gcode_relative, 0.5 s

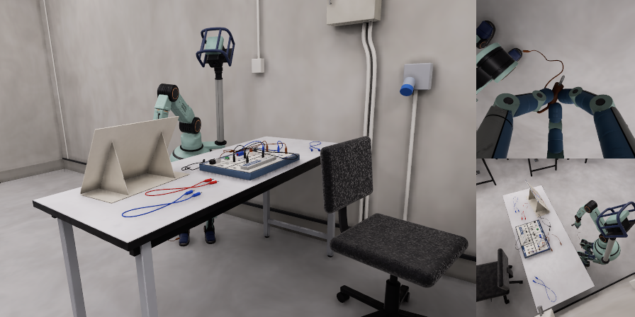R 327 -211 529, -13 -4 -99, 32 -95 0, 8, tips 0 -12 145, 9 6 145, -12 7 145. Base. Camera 2370 63 1174, -97 11 -23, 12 99 -3

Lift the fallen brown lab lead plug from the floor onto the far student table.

G91 G1 X5.3 Y-2.4 Z76.1 A-3.0 B-5.6 C-7.4 S0.0
